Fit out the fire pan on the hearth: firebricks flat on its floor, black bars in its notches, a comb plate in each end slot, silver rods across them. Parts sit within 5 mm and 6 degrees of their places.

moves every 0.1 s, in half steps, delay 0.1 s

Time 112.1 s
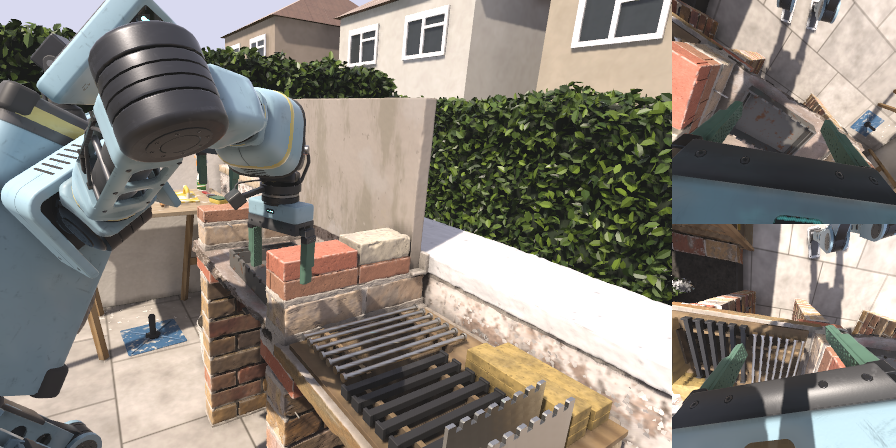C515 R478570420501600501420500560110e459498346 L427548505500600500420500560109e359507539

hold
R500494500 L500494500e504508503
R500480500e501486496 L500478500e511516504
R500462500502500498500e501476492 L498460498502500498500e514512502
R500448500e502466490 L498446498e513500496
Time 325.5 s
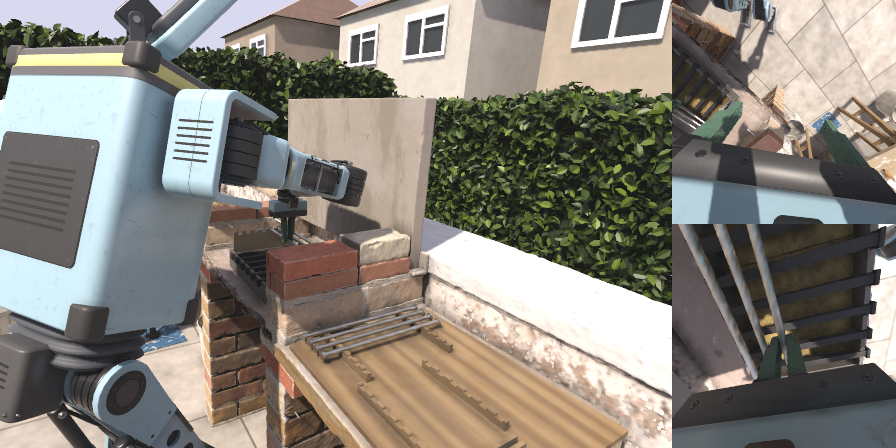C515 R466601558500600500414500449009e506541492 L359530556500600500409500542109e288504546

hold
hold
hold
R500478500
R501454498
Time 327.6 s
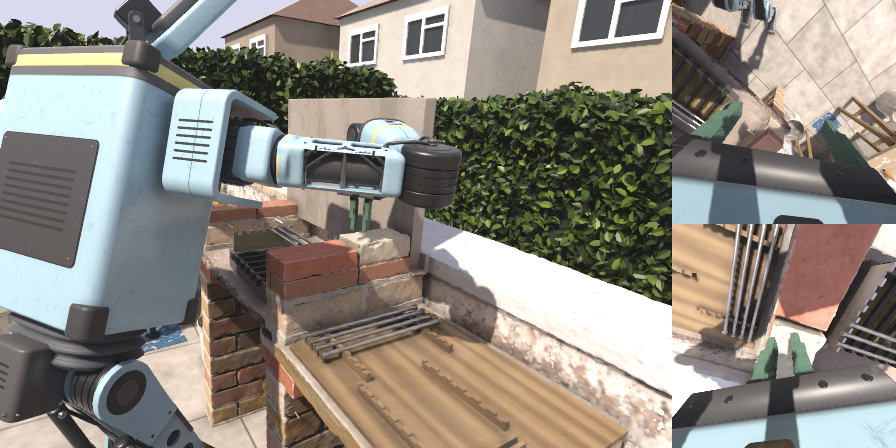C515 R519569487500600500413500549019e537522416 L359530556500600500409500542109e288504546

R560544398500546500500
R555562405500544500500e455470407
R548580417500544500500e461480431
R543590430500544500500
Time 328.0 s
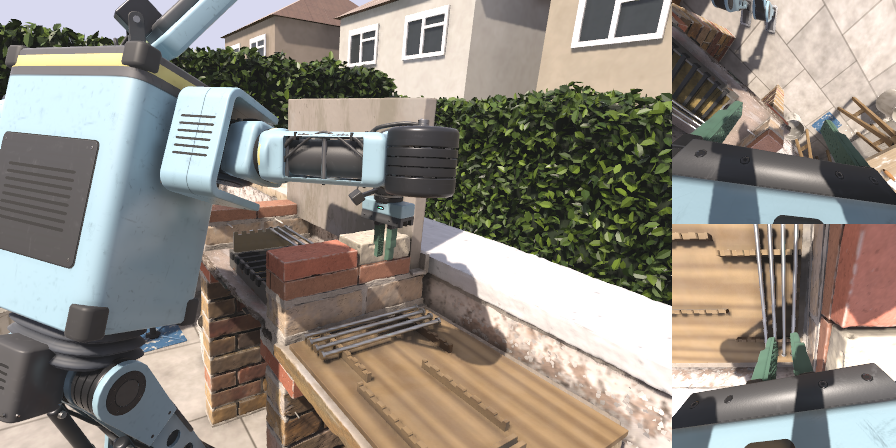C515 R532580465500600500435500576019e529515390 L359530556500600500409500542109e288504546

R530594453500528500500
R517592471498512499500
R507570488
R502548497
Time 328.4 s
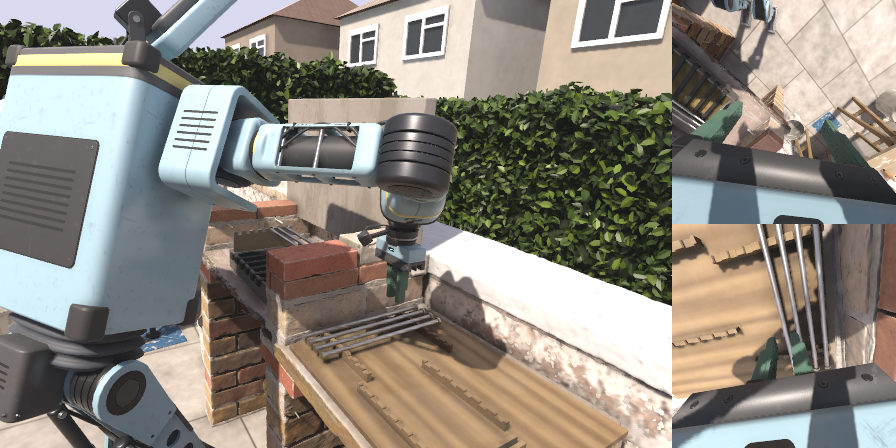C515 R537601455500600499449501586019e526514386 L359530556500600500409500542109e288504546

R500532500
R500520500
hold
R502502501
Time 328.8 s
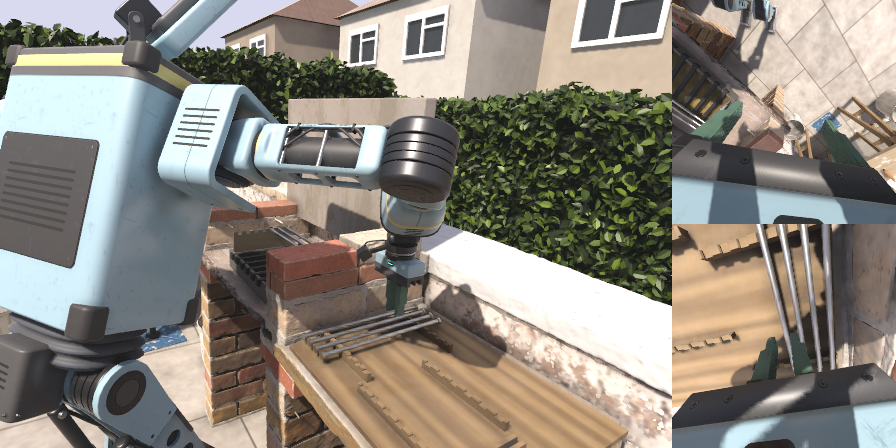C515 R538606455501600499449501586019e527514388 L359530556500600500409500542109e288504546

hold
hold
hold
R502516501502500501500
R503532502503502499500
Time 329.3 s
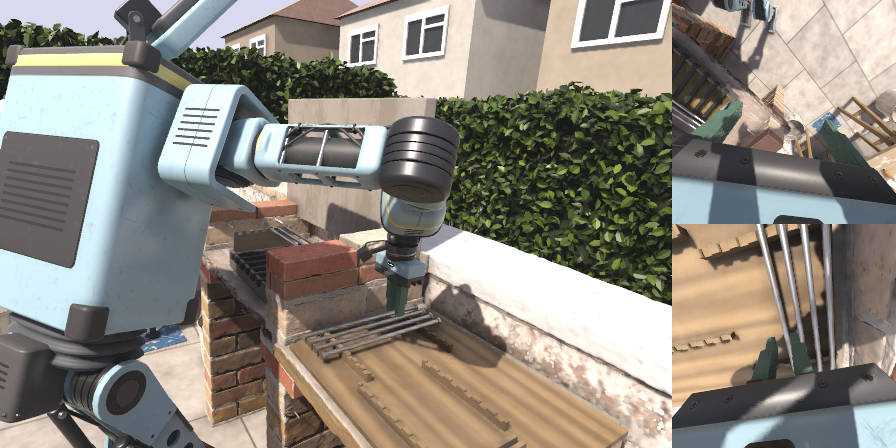C515 R538606456501600499449501586019e528515388 L359530556500600500409500542109e288504546

R502544501
R501546503
R500544500
R500536500
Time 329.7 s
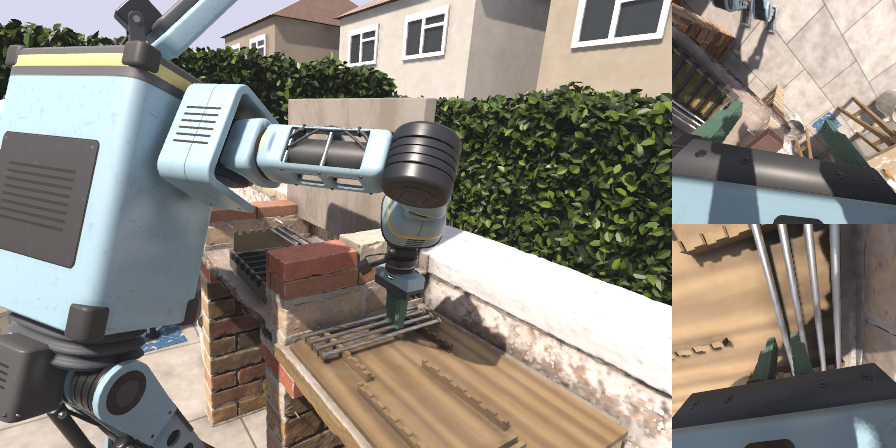C515 R538616456501600500449500586019e530518392 L359530556500600500409500542109e288504546

R500526500
R499516502
R500508500
hold
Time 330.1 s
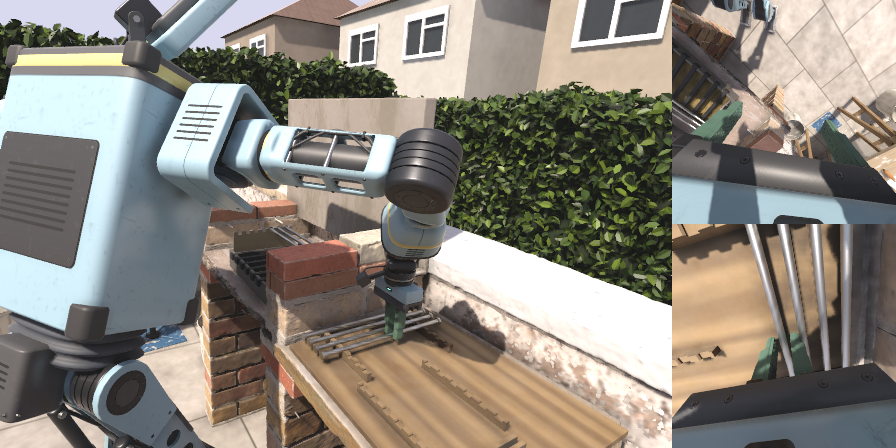C515 R538621456501600500449500586019e531519394 L359530556500600500409500542109e288504546

hold
R500500500500500500481
hold
hold
hold
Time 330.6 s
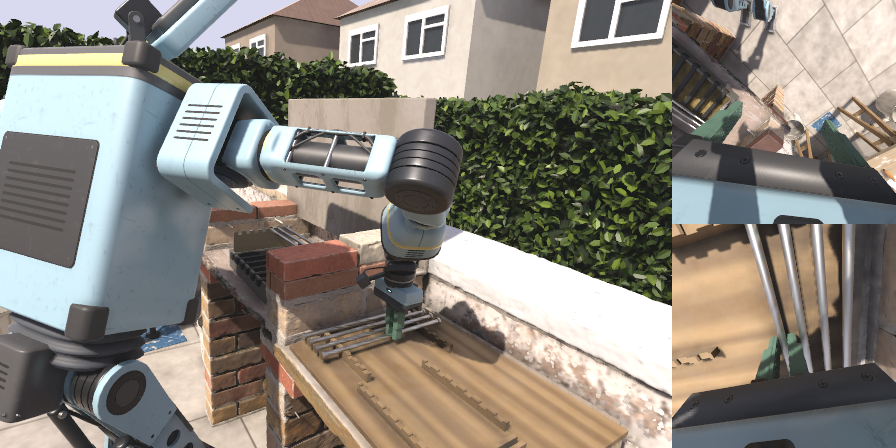C515 R538621456501600500449500586010e531519394 L359530556500600500409500542109e288504546

hold
hold
R500478500
R500452500
R500420500
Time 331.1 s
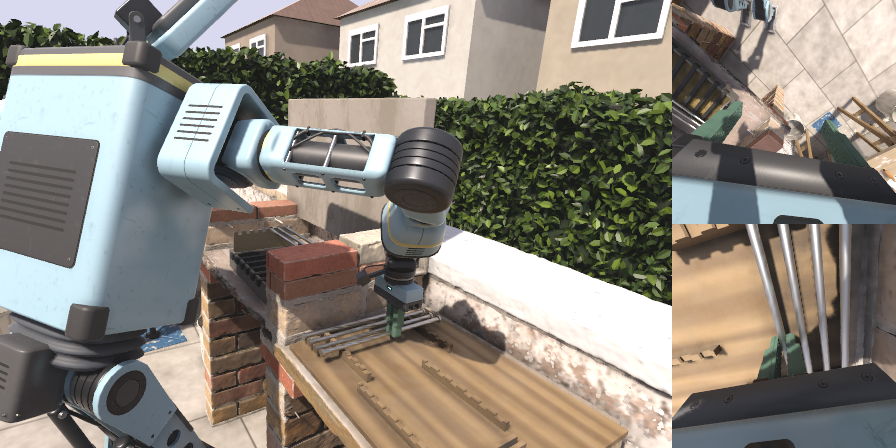C515 R538618456501600500449500586009e530518393 L359530556500600500409500542109e288504546

R497396501e476478458
R495382504
R490378513499496502500
R479384532499484502500
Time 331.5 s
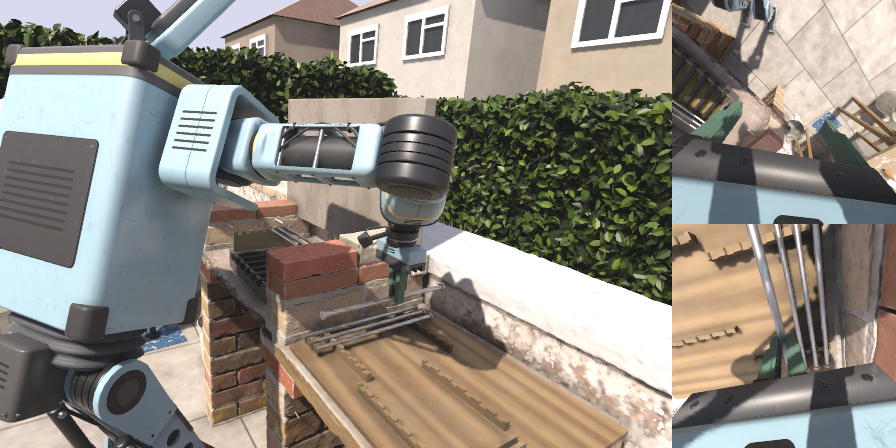C515 R537592457501600500449500586009e525513384 L359530555500600500409500542109e288504546

R468392551500470500500
R458406568500466500500
R452420583498464499500
R446442593498462499500
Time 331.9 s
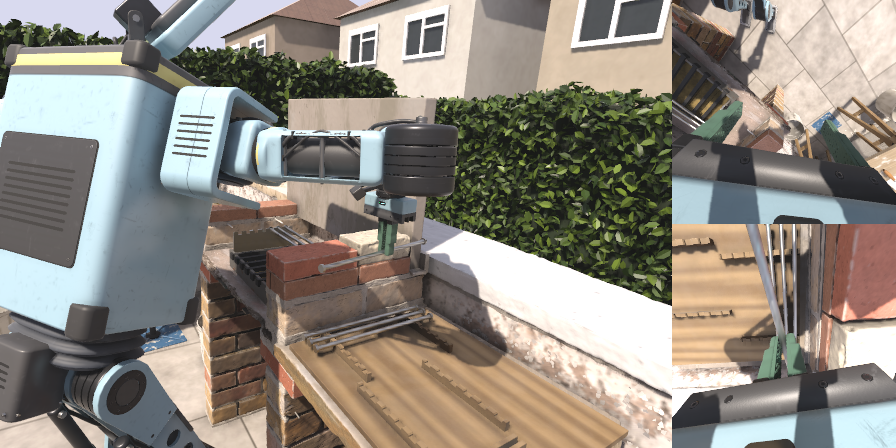C515 R529571471501600500430500572009e530516393 L359530555500600500409500542109e288504546

R442460598500462500500
R439478604500460500500
R437488607500458500500e525526635
R436496609500458500500
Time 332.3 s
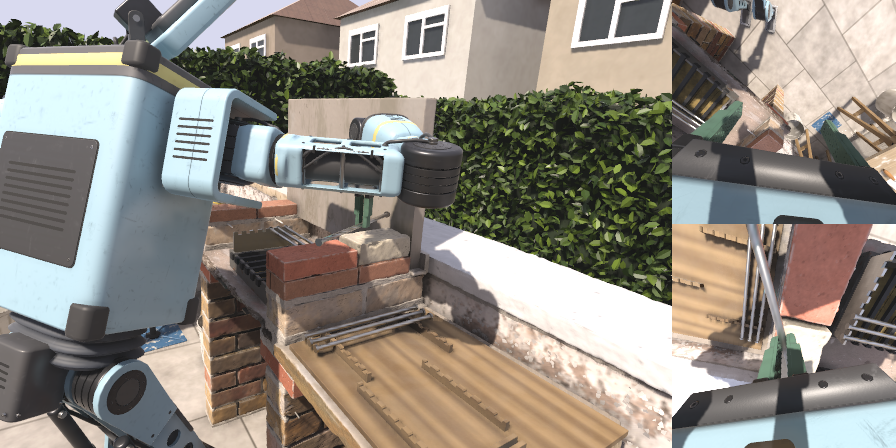C515 R517566491501600500414501551009e537521413 L359530556500600500409500542109e288504546

R435496611502460501500
R436500609500462500500
R435498611500462500500
R435498611500462500500e469504625
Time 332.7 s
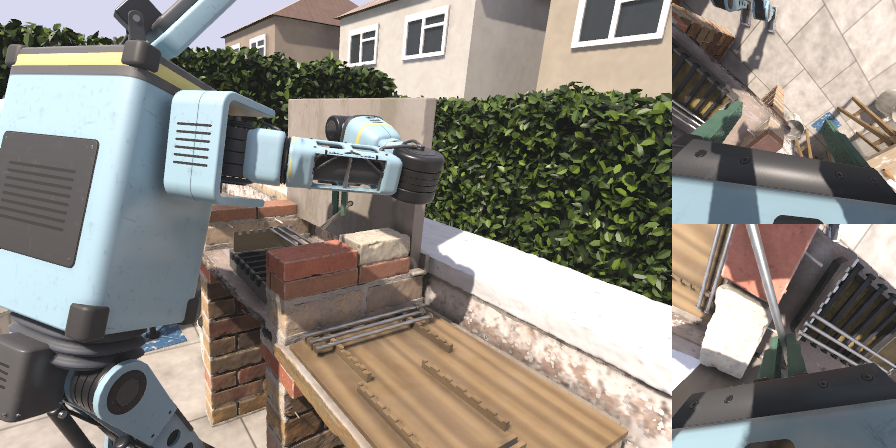C515 R501565517500600500402500519009e536527450 L359530556500600500409500542109e288504546

R435500608502462501500e459498617
R432506604502458501500e450500610
R429516598502454501500e443504601
R423534587503458499500e440512590
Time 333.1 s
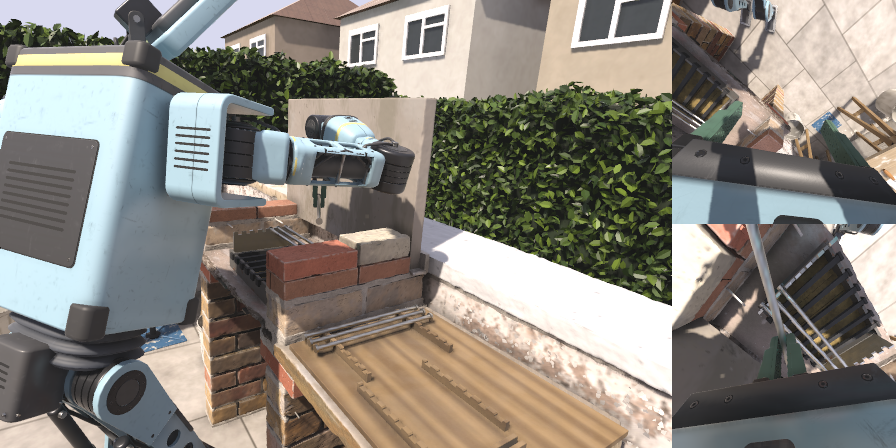C515 R488566537500600500400500492009e528527469 L359529556500600500409500542109e288504546

R420550574500464500500e440520579
R416568553500464500500e443530562
R417582535502464501500e447538548
R429578523502468501500e456536535
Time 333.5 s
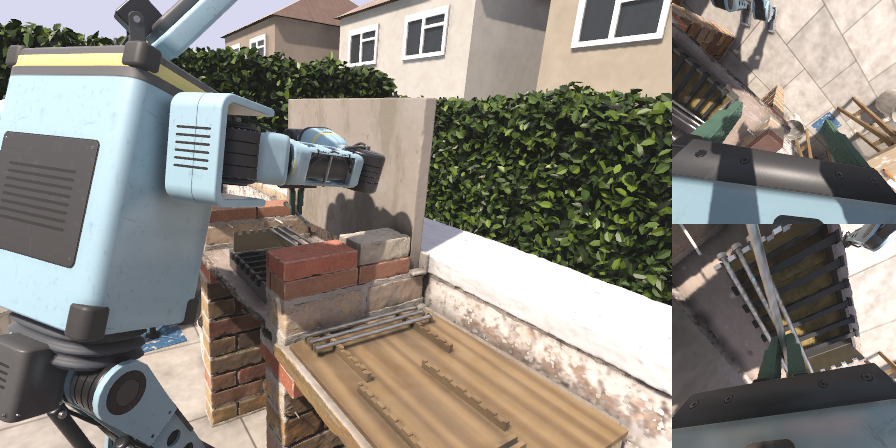C515 R468581552500600500408500461009e513533489 L359530556500600500409500542109e288504546

R444568516500474500500
R465554508500484500500
R484538504
R496528500
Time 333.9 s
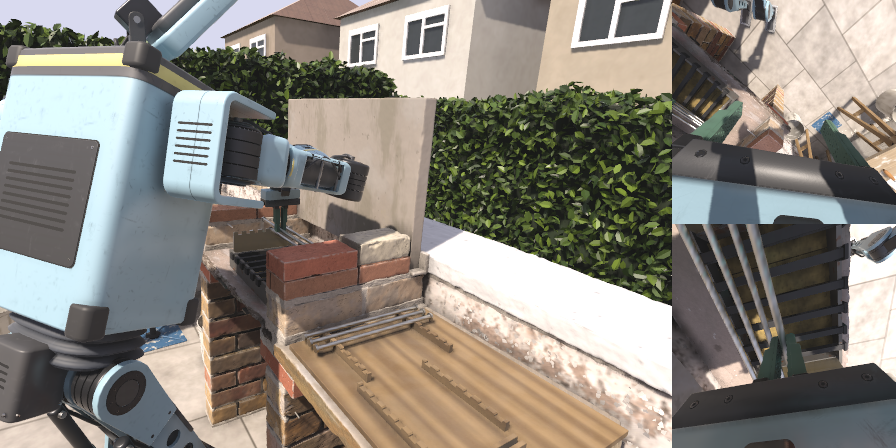C515 R460593554500600500414501449009e507539492 L359530556500600500409500542109e288504546

R498518499
R500508500
hold
hold
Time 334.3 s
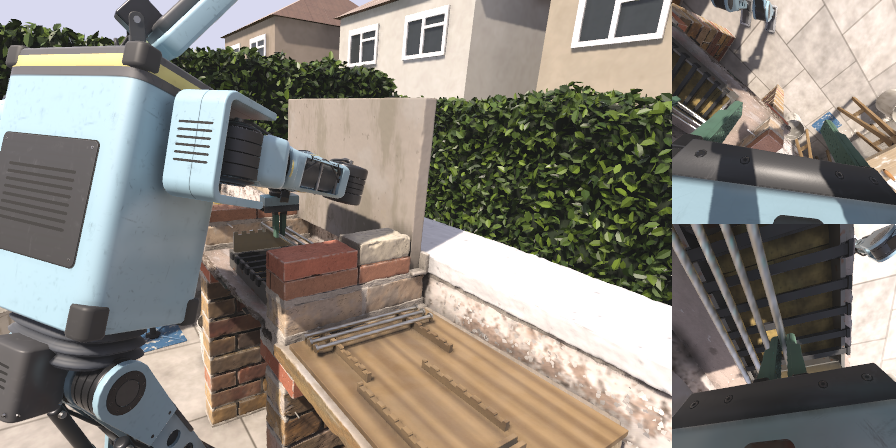C515 R460596554500600500414500450009e506540492 L359530556500600500409500542109e288504546

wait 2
R501502498
R500506500
R500510500
R500510500
R502510501
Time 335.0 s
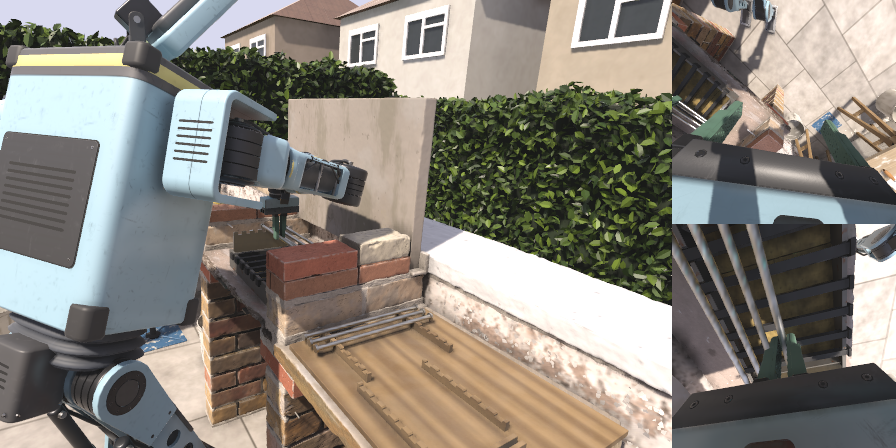C515 R460598554500600500414500450009e506541492 L359530556500600500409500542109e288504546

R502510501
R500510500
R498510499
R498508499
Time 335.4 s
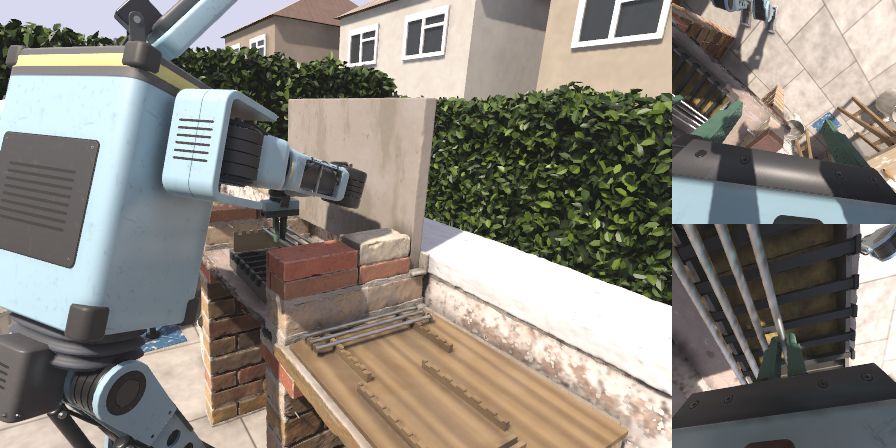C515 R460600554500600500414501450009e506542492 L359530556500600500409500542109e288504546

hold
hold
R501500498500500500510
hold
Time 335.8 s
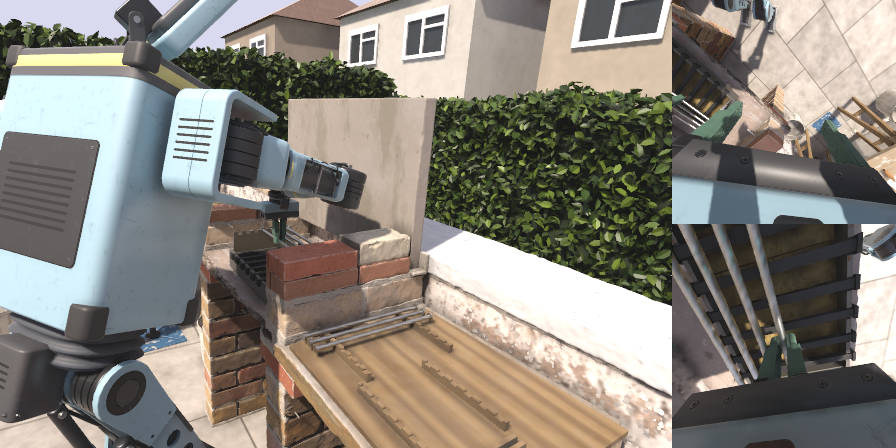C515 R460601554500600500414501450009e506543492 L359530556500600500409500542109e288504546

hold
R500500500
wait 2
R500478500
R501452498
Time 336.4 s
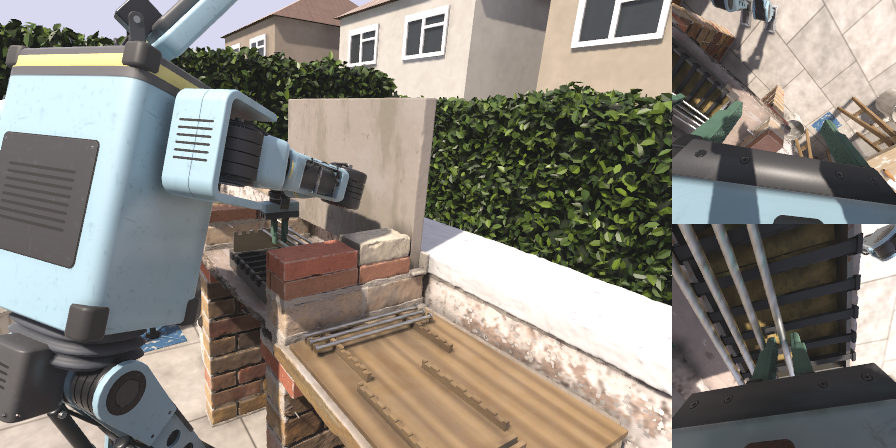C515 R460600554500600500414500450019e506543492 L359530556500600500409500542109e288504546

R514428487500504500500
R531420472500510500500e537458480
R556434447498526499500
R576452429498540499500
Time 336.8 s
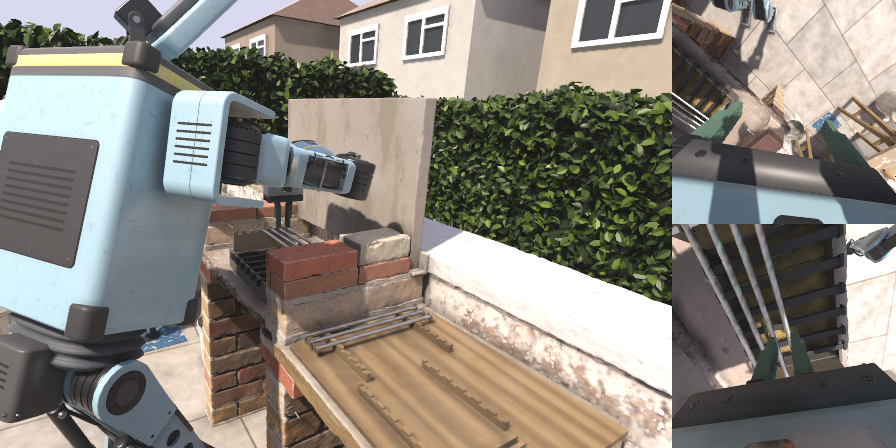C515 R464585550500600501411501455019e511536490 L359530556500600500409500542109e288504546

R587462419500544500500
R589464415500544500500
R590466414498542499500
R591466412498544499500e555476393
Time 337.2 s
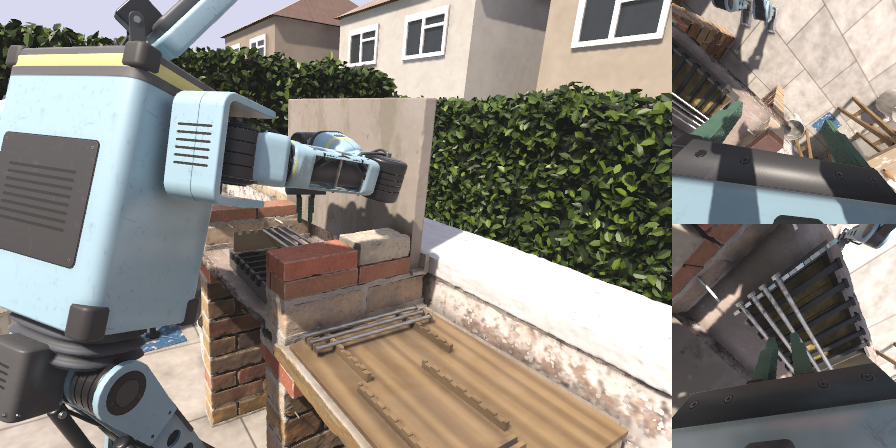C515 R485576530501600501401501489019e529532467 L359530556500600500409500542109e288504546

R588470408499546502500
R583474405499546502500
R581482401498544499500
R576484398498542499500
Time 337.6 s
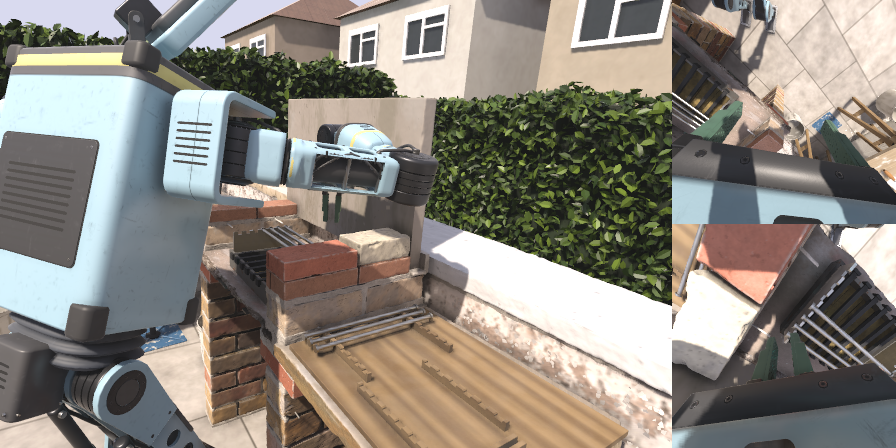C515 R504570510501600500403501523019e537527441 L359530556500600500409500542109e288504546

R571492394500542500500
R567498393500542500500
R565508392499546502500
R563518393499550502500
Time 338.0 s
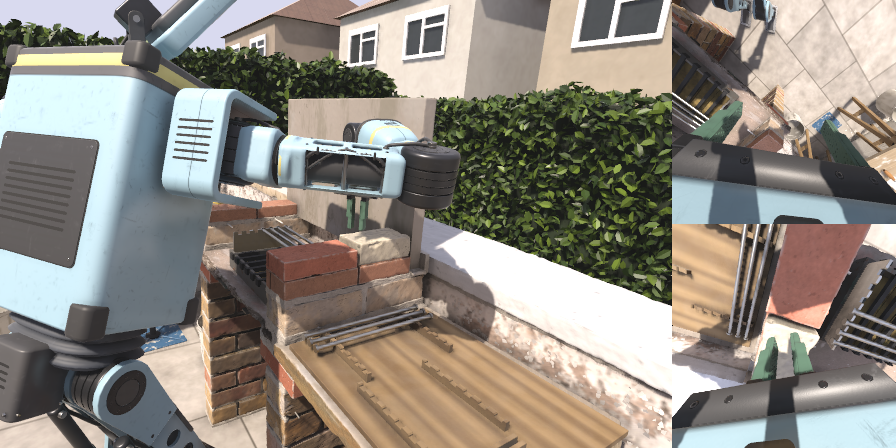C515 R519569487500600500415500553019e537522412 L359530556500600500409500542109e288504546

R559540400500548500500
R552562410498544499500
R543584426498544499500e469480438
R535600444500544500500e479492460
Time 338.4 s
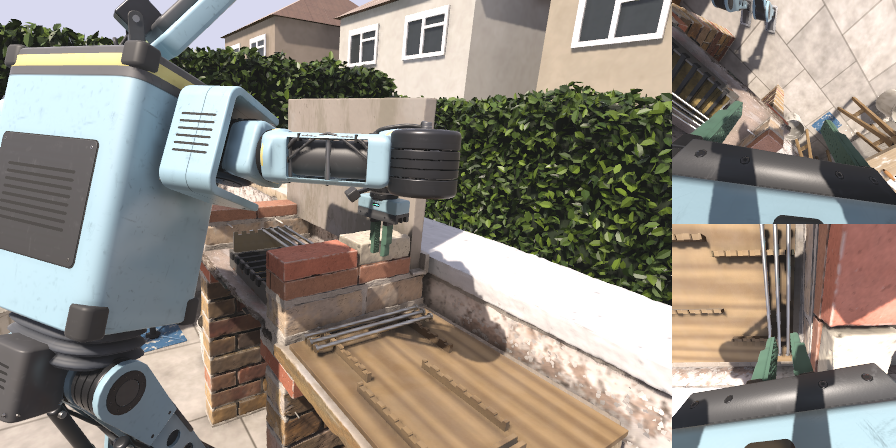C515 R531582467501600499438501579019e529515391 L359530555500600500409500542109e288504546

R523602465500528500500
R514592480500510500500
R505570491
R502548497
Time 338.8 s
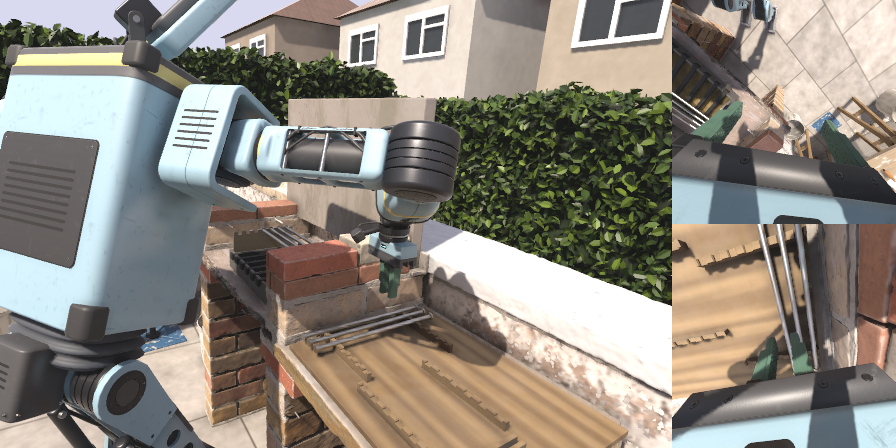C515 R534602461500600499449501586019e529516390 L359530556500600500409500542109e288504546

R500528500
R499518502
hold
R500502500
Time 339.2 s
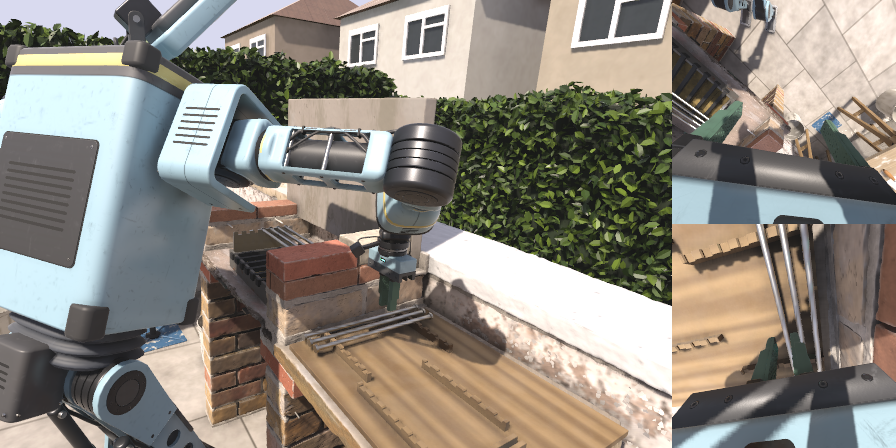C515 R534606461500600499448501586019e530517392 L359530556500600500409500542109e288504546

R502500501
hold
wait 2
R502516501500502500500
R502532501502502501500
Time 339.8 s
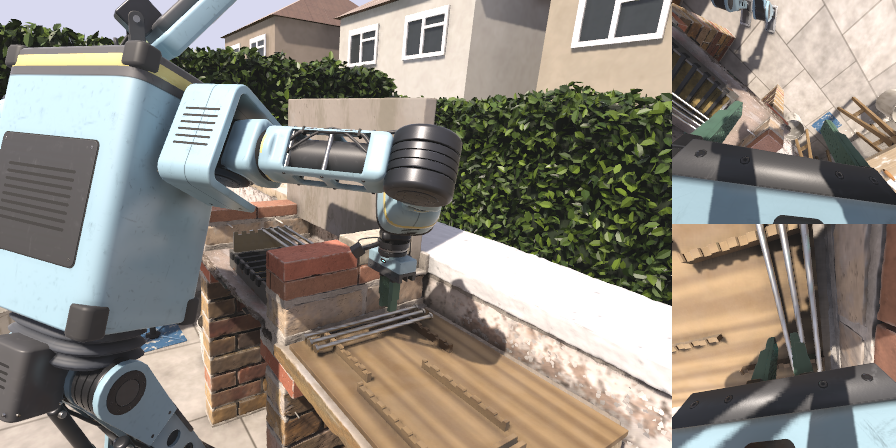C515 R534608462501600500449501586019e530517393 L359530556500600500409500542109e288504546

R502542501
R502544501
R500542500
R500538500
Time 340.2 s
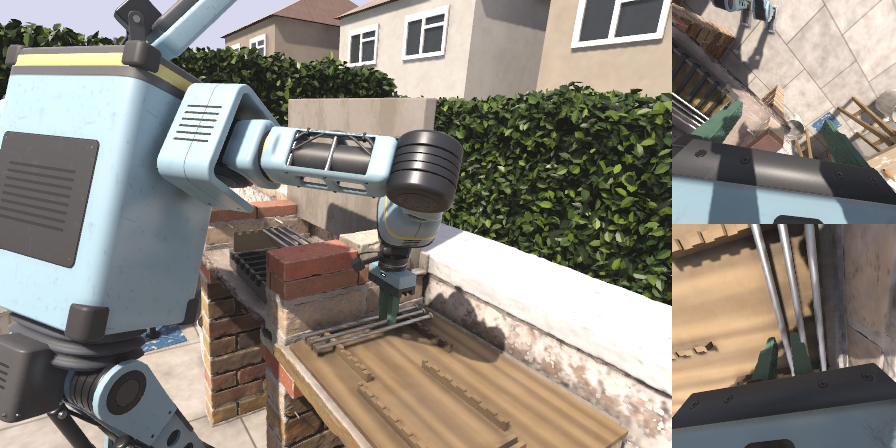C515 R535616462500600500449500586019e531519395 L359530556500600500409500542109e288504546

R500526500
R500516500
R500508500
hold
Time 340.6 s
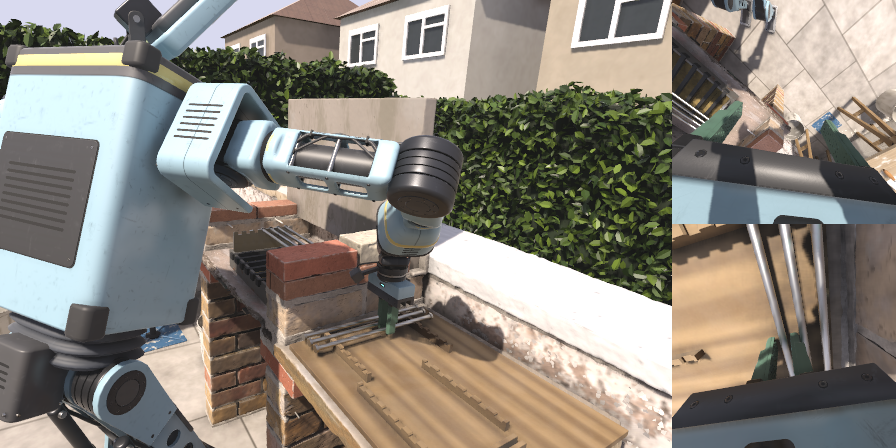C515 R535621462500600500449500586019e532522398 L359530556500600500409500542109e288504546

hold
hold
R500500500501500498481
hold
hold
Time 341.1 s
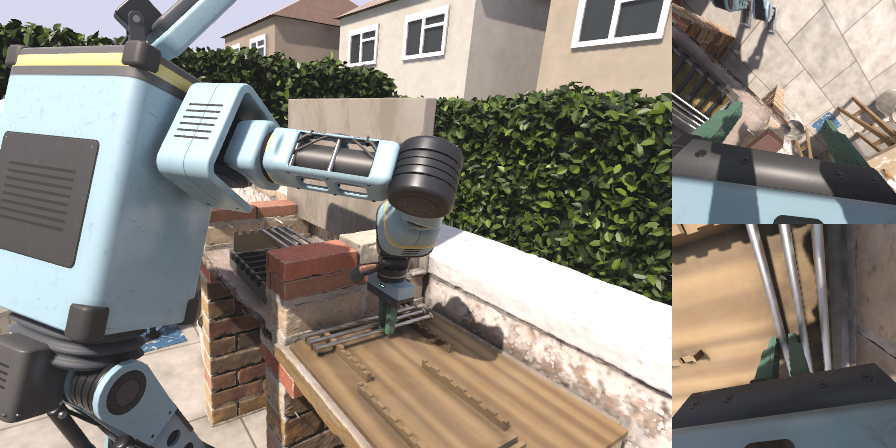C515 R534621462501600501449500586009e532521398 L359530556500600500409500542109e288504546

hold
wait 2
R501478498
R501450498
R500418500
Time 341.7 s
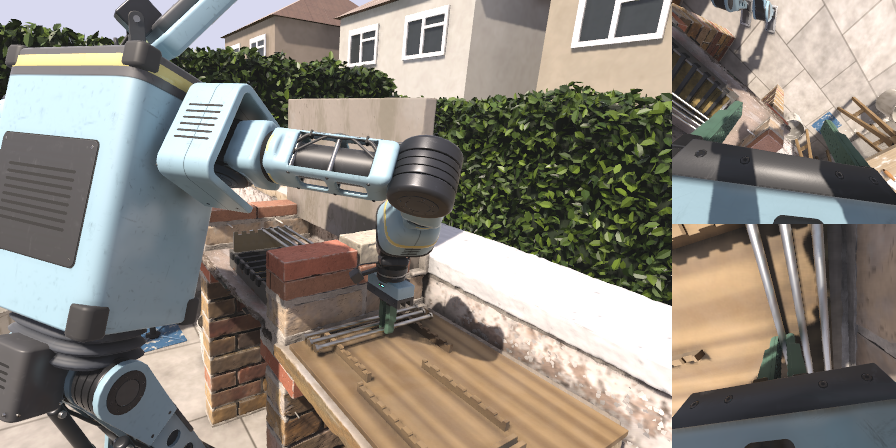C515 R535618461501600501449500586009e531519395 L359530556500600500409500542109e288504546

R497394501
R498378499e478474459
R497374501e478484462
R492374509499496502500
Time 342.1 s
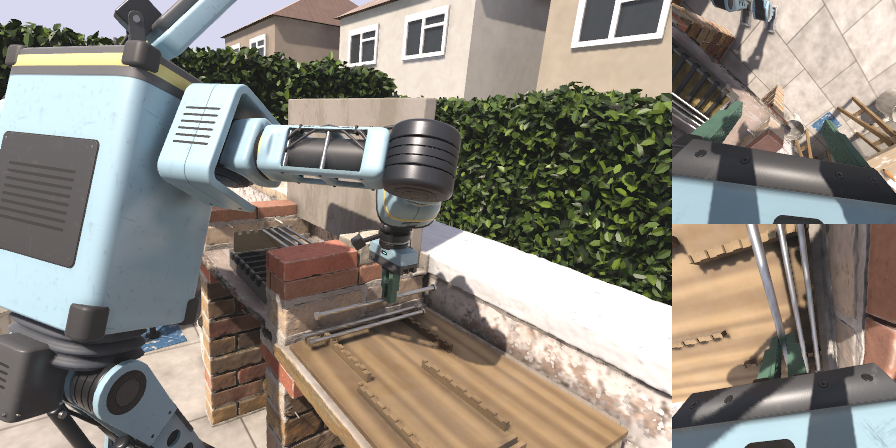C515 R535595462501600501449500586009e527514387 L359529556500600500409500542109e288504545

R485382521497490501500
R470404552498482499500
R451432580500472500500
R444460597500464500500
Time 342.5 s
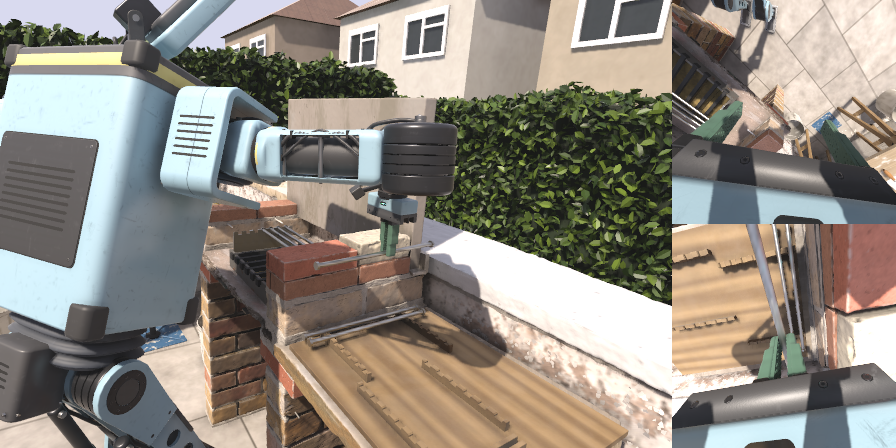C515 R531573467501600500443500582009e528514389 L359530555500600500409500542109e288504546

R441480600500460500500
R439492604500458500500
R437496607500456500500
R435498611500454500500e512528639
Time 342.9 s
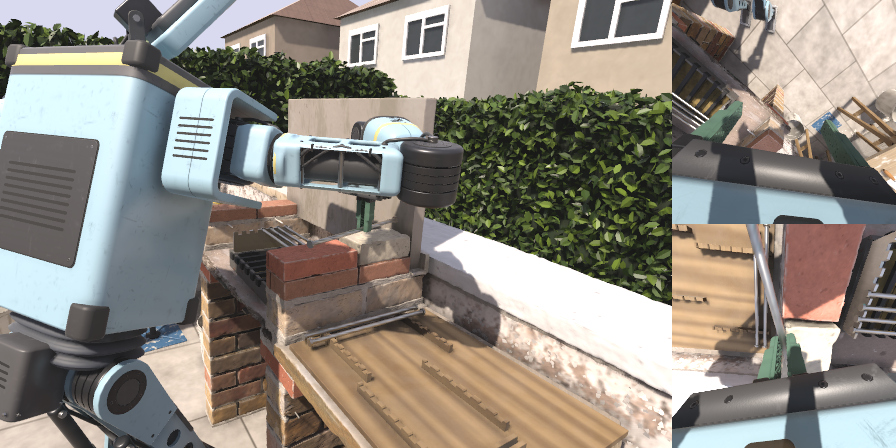C515 R518568488501600500422500563009e537522414 L359530556500600500409500542109e288504546

R435500611500456500500
R435498611500458500500
R434498612500458500500
R434500612500458500500
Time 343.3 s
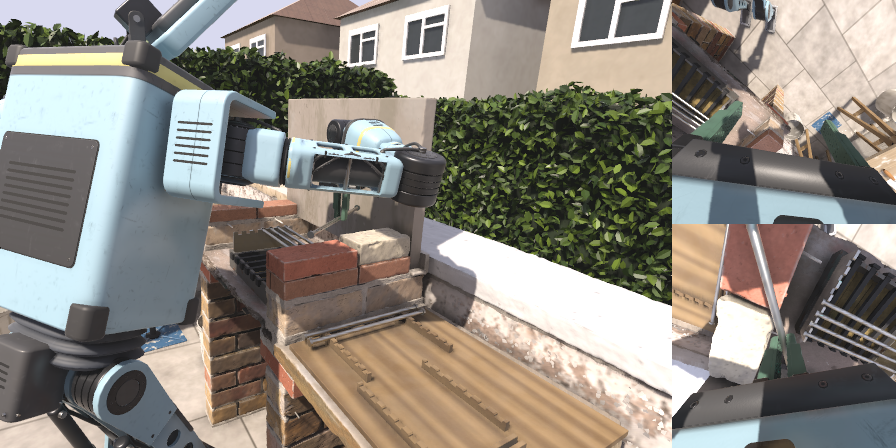C515 R504568512500600500406500534009e537528444 L359530556500600500409500542109e288504546

R434502610500458500500e455500620
R430506600500454500500
R426514591502450501500
R416532576502454501500
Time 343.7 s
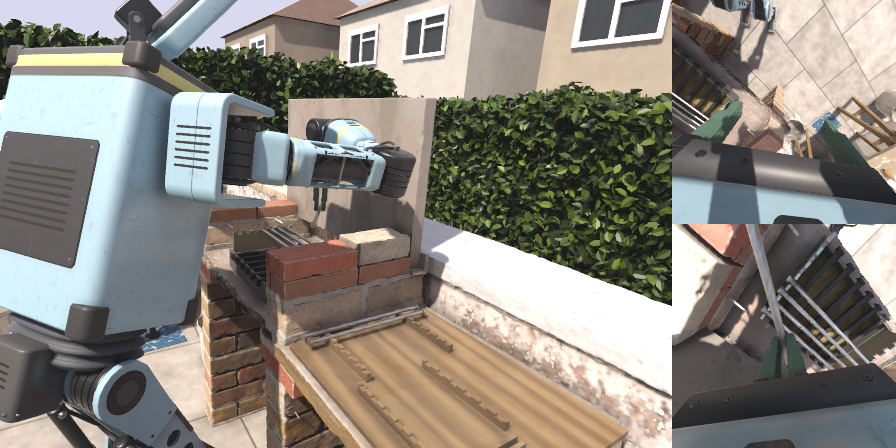C515 R487569538501600499400501497009e524529476 L359530556500600500409500542109e288504546

R407548559500462500500
R401564539500462500500
R402572521502460501500e448530546
R416568509502464501500e457528535
